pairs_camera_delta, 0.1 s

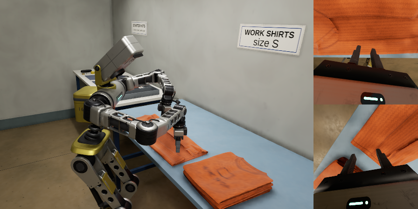R 112 228 1232, -1 94 34, 4 -34 94, 60. L 38 109 1433, -16 93 34, 25 37 -89, 30. Base. Camera 724, 2 -94 -34

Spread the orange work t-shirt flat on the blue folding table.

R: position x=+5 y=-5 z=+14 rotation rx=+0.0 ry=-1.9 rz=-0.7 | L: position x=+0 y=+0 z=+0 | base forward=+0 left=+0 turn_left=-1.8
